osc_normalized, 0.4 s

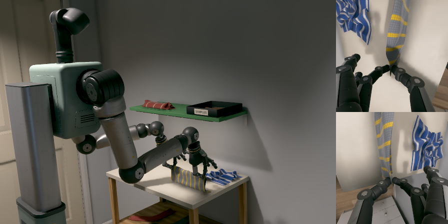R 606 -185 92, 36 6 -93, 93 3 36, 0, tips 0 -10 145, 23 77 145, 0 7 147, -23 77 145. L 603 28 90, 34 -5 -94, -94 -1 -34, 0, tips 0 6 146, 23 -77 145, 0 -11 148, -23 -78 145. Base. Camera -576 -1282 701, 66 73 -18, 74 -67 -6

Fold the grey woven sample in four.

[-0.135, -0.002, -0.121, 0.007, -0.014, 0.001, 1.00, 0.000, 0.000, 0.000, 0.000, 0.000, 0.000, 0.000, 0.000, 0.000, 0.000, 0.000, 0.000, -0.136, 0.002, -0.122, 0.002, -0.013, 0.000, 1.00, 0.000, 0.000, 0.000, 0.000, 0.000, 0.000, 0.000, 0.000, 0.000, 0.000, 0.000, 0.000, 0.000, 0.000, 0.000]
